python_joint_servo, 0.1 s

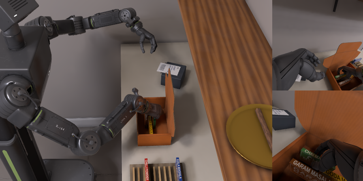R joints 45 9 -65 75 20 -54 68, 576 74 52, -1 35 -94, 100 3 0, 22, tips 12 22 105, 20 56 105, 5 57 106, -8 34 51, -18 33 46. L joints 26 56 -11 99 86 -63 33, 546 283 268, -1 -72 -69, -100 -4 5, 26, tips 13 -20 105, 18 -59 105, 3 -58 105, -10 -59 102, -23 -61 92. Torso joints 801. Base. Camera 499 -945 1230, -1 71 -71, 100 0 -1
right.servo_j([0.780, 0.157, -1.126, 1.307, 0.352, -0.950, 1.178])
right.gripper.move(0.022)
right.move_thumb(0.012, 0.022, 0.105)
right.move_index(0.020, 0.056, 0.105)
right.move_middle(0.005, 0.057, 0.106)
right.move_ring(-0.008, 0.034, 0.051)
right.move_little(-0.018, 0.033, 0.046)
left.servo_j([0.456, 0.973, -0.196, 1.733, 1.503, -1.098, 0.576])
left.gripper.move(0.026)
left.move_thumb(0.013, -0.020, 0.105)
left.move_index(0.018, -0.059, 0.105)
left.move_middle(0.003, -0.058, 0.105)
left.move_ring(-0.010, -0.059, 0.102)
left.move_little(-0.023, -0.061, 0.092)
torso.move(0.801)
base.move(0.000, 0.000, 0.000)

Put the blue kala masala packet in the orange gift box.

right.servo_j([0.790, 0.163, -1.130, 1.322, 0.360, -0.963, 1.184])
right.move_thumb(0.012, 0.021, 0.105)
right.move_middle(0.005, 0.057, 0.105)
right.move_ring(-0.008, 0.033, 0.055)
right.move_little(-0.018, 0.034, 0.047)
left.move_little(-0.024, -0.061, 0.091)
base.move(0.000, 0.000, 0.001)
